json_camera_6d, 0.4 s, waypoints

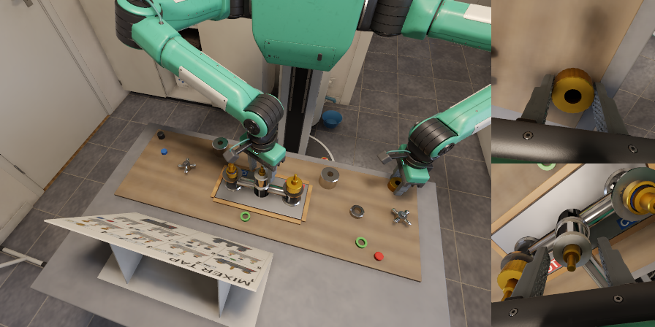R 44 22 747, 4 60 80, -74 -52 43, 54. L 447 62 810, 4 59 81, 11 -81 58, 42. Base. Camera 730, -4 -59 -80
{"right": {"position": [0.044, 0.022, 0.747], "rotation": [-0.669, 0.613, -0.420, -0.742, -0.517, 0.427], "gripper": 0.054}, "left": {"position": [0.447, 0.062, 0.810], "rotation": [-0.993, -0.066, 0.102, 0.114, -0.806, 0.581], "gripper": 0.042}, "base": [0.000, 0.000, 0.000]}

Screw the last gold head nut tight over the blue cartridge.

{"right": {"position": [0.021, -0.001, 0.713], "rotation": [-0.656, 0.622, -0.428, -0.754, -0.508, 0.417], "gripper": 0.054}, "left": {"position": [0.400, 0.043, 0.787], "rotation": [-0.997, -0.026, 0.071, 0.063, -0.804, 0.591], "gripper": 0.032}, "base": [0.000, 0.000, 0.000]}
